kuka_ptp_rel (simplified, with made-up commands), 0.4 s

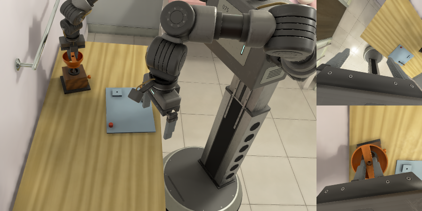R joints 89 40 -130 58 -59 9 -149, 572 -546 183, -2 -20 -98, -99 13 0, 21. L joints 133 19 -130 81 -74 43 143, 581 252 553, 0 0 -100, 0 -100 0, 110. Torso joints 885. Base. Camera 921 727 1194, -41 -57 -71, -87 48 11

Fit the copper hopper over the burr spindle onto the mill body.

R: PTP_REL {A1 -1.28, A2 -0.59, A3 -0.05, A4 -1.41, A5 0.88, A6 0.31, A7 -0.21}
R: GRIP(0.2)
L: PTP_REL {A1 -0.03, A2 -0.02, A3 -0.03, A4 -0.07, A5 0.01, A6 0.02, A7 -0.05}
